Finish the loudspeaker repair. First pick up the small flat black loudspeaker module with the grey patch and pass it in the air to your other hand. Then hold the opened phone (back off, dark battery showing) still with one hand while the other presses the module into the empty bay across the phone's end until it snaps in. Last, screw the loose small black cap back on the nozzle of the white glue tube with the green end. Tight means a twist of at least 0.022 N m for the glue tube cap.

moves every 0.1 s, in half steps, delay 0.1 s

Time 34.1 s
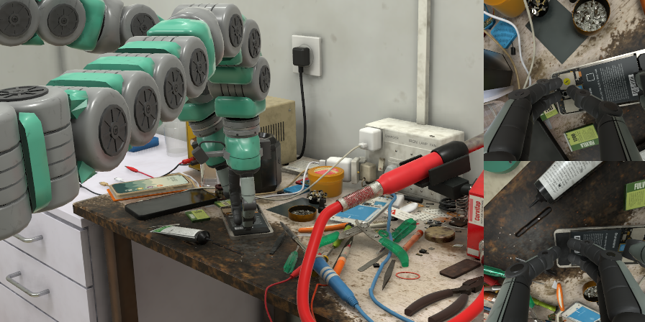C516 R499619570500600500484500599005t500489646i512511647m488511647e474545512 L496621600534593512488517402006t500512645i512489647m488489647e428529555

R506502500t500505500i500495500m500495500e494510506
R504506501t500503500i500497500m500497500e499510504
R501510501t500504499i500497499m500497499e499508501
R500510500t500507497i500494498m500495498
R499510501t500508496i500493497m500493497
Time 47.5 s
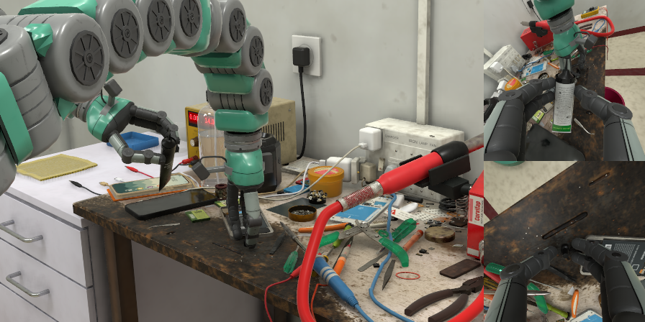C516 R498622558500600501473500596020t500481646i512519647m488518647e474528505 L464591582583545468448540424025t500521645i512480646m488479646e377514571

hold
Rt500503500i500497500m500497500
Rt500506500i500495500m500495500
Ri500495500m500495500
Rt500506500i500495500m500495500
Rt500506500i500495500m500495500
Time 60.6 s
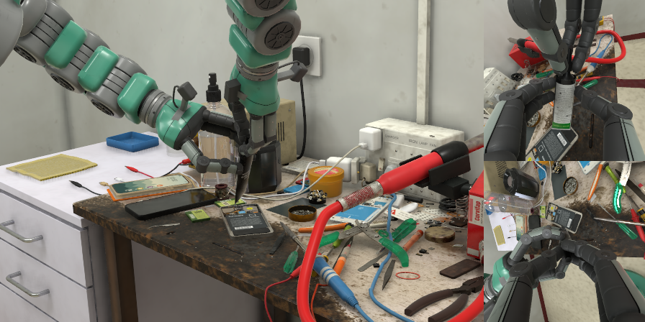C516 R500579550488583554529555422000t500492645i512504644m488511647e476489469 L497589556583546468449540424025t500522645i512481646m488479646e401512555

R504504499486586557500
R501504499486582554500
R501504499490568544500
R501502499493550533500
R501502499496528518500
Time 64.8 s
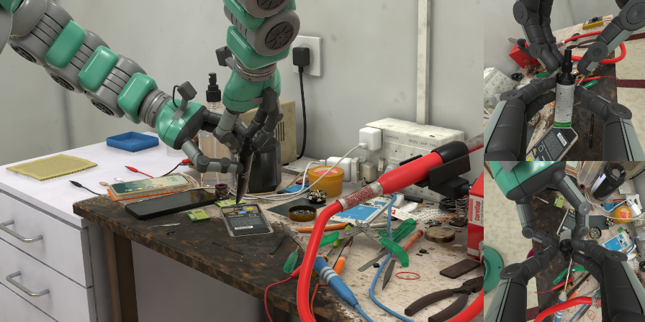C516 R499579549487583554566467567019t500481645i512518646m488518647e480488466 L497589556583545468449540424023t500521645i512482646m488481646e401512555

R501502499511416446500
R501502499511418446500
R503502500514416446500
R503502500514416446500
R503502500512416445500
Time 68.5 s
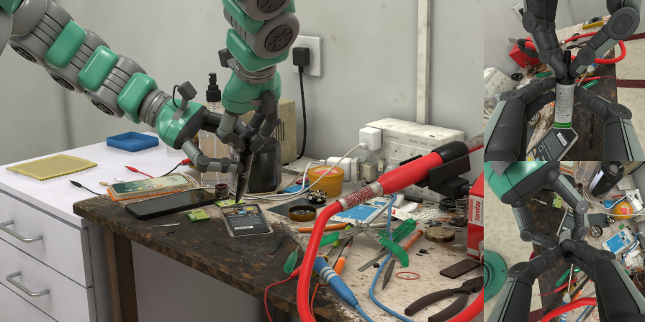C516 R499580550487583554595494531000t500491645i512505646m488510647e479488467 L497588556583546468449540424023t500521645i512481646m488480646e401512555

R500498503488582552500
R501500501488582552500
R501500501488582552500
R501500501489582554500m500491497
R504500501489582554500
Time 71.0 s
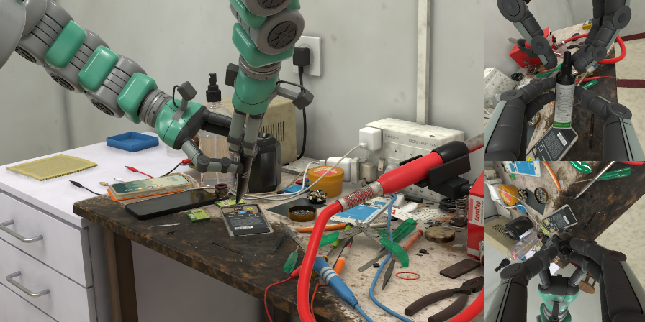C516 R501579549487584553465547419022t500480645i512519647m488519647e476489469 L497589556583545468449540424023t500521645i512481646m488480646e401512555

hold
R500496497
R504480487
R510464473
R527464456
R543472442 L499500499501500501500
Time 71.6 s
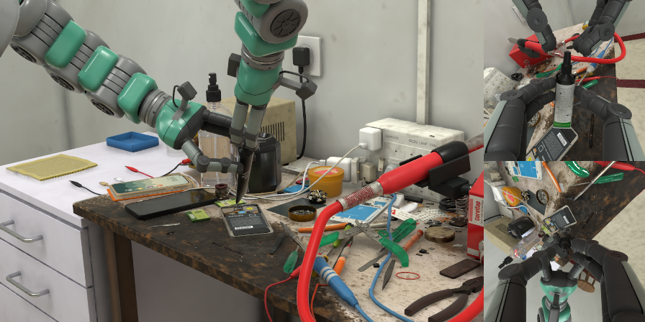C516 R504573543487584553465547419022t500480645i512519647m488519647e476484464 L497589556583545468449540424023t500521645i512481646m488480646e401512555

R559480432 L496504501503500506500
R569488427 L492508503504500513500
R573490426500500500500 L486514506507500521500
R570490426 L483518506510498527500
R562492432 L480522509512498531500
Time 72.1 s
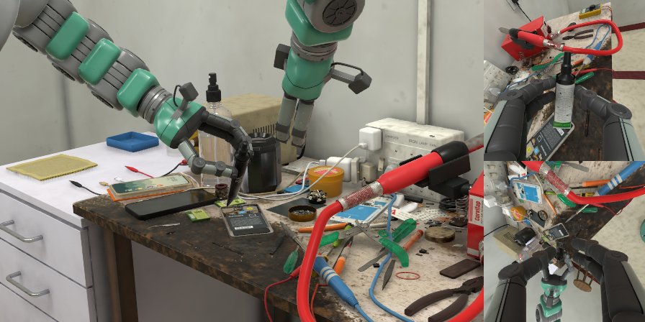C516 R522569524487583554465547419022t500480645i512519647m488519647e489481449 L494592557576559471444536426023t500521645i512481646m488480646e405506551

R555494442 L477524509513498532500
R538496462 L477526509513498532500
R521498476 L477526509514498534500
R508500489 L477524509513498535500
L479524507512498534500
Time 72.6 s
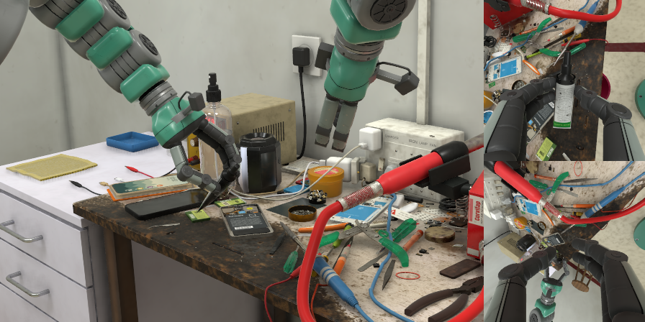C516 R531568514487583554465547419022t500480645i512519647m488519647e495481442 L487599560554582480435525428023t500521645i512481646m488480646e415500540

L479526507513500532500
L479526507513500532500
L477526506512498534500
L479526507512498534500
L482526510514498534500
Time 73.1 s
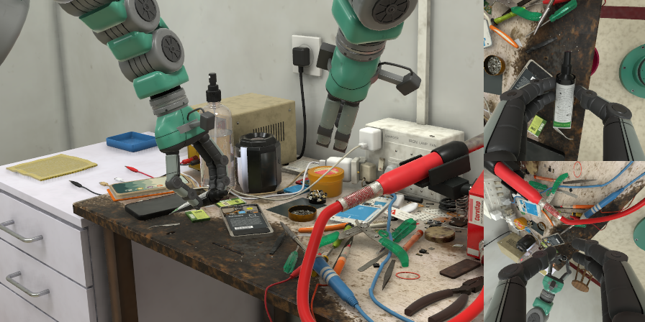C516 R531568514487584554465547419022t500480645i512519647m488519647e495481442 L481606562525596491430512430023t500521645i512481646m488480646e425504532

L480534506513498532500
L490542504512498528500
L494552503509500525500
L500550500506500517500
L500538500504500510500e509538506
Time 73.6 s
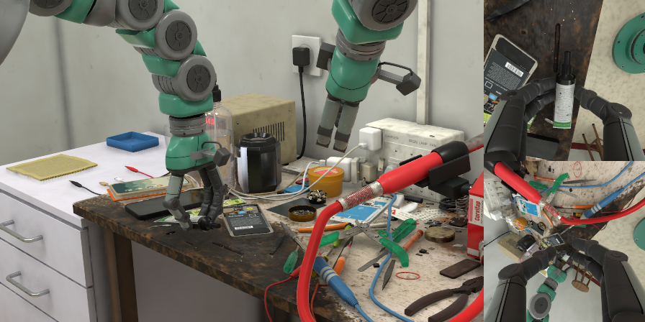C516 R531568514487584554465547419022t500480645i512519647m488519647e495481442 L478619563500600501429500430023t500521645i512481646m488480646e433516532

L499526499
L499520499
R500500500
hold
L500500500
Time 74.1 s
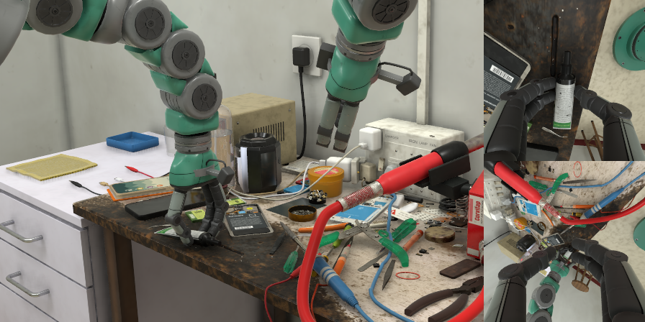C516 R531568514487583554465547419022t500480645i512519647m488519647e495481442 L477623563499600501429500430023t500521645i512481646m488480646e433520532

hold
Lt500486495i500510497m500510497
Lt500495499i500503499m500504499
Lt500501500i500499500m500499500
Lt500501500i500499500m500499500
Lt500501500i500499500m500498500
Lt500502500i500498500m500498500
Lt500505500i500494500m500494500
Lt500510500i500490500m500491500
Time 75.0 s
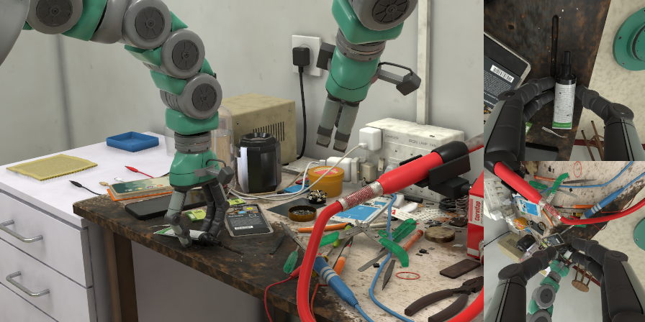C516 R531568514487583554465547419022t500480645i512519647m488519647e495481442 L477623563499600501429500430032t500526645i512477646m488476647e433520532

Lt500507500i500492500m500493500
Lt500503500
L500496500
L499478499504500496500
L497458497507500490500
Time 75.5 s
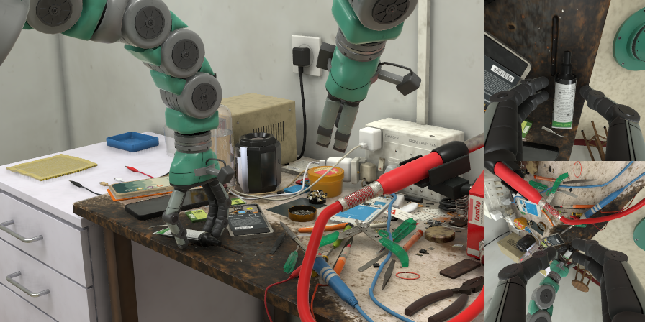C516 R531568514487583554465547419022t500480645i512519647m488519647e495481442 L477621563500600502429502430046t500532645i512469647m488469647e433518531

L491446494508500486500
L487436490511500483500
L477432483513500484500
L472428480513500484500
L473428482514498483500
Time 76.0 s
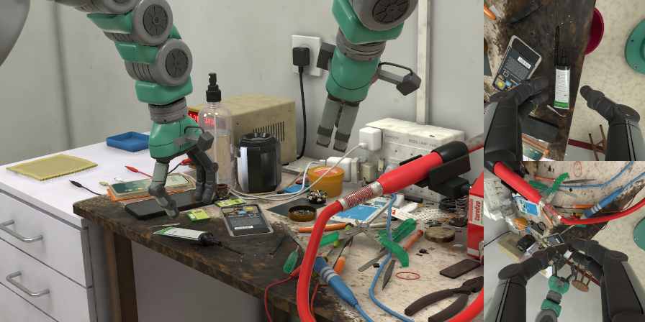C516 R531568514487583554465547419022t500480645i512519647m488519647e495481442 L473603560515598513430520431046t500532645i512469647m488469647e427499512

L474432480514498483500
L479446482510500487500
L486460489508500491500
L494480494504500496500
L499492499
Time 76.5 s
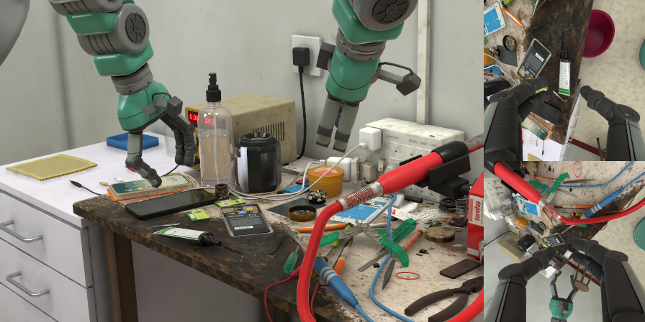C516 R531568514487583554465547419022t500480645i512519647m488519647e495481442 L468590556526594521434534433046t500532645i512469647m488469647e419487501

hold
hold
L500500500
hold
hold
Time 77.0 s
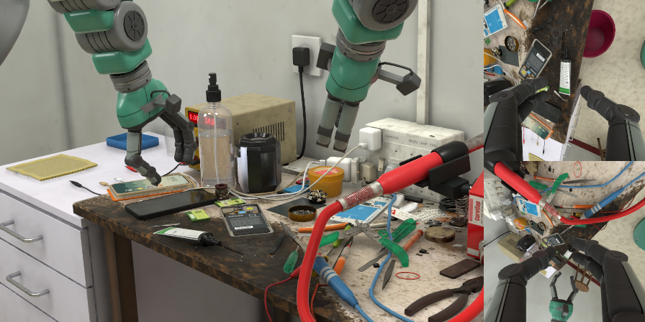C516 R531568514487583554465547419022t500480645i512519647m488519647e495481442 L468590556526594521434534433046t500532645i512469647m488469647e419487501

hold
hold
hold
hold
hold
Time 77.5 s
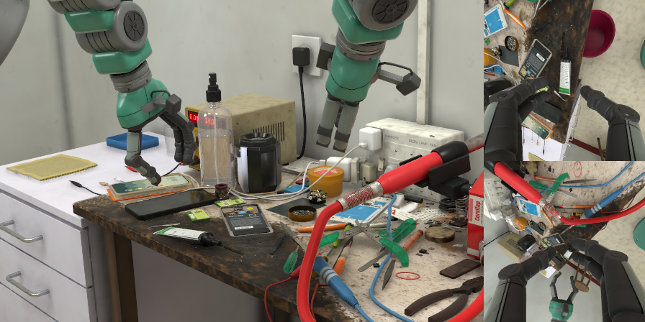C516 R531568514487583554465547419022t500480645i512519647m488519647e495481442 L468590556526594521434534433046t500532645i512469647m488469647e419487501

done
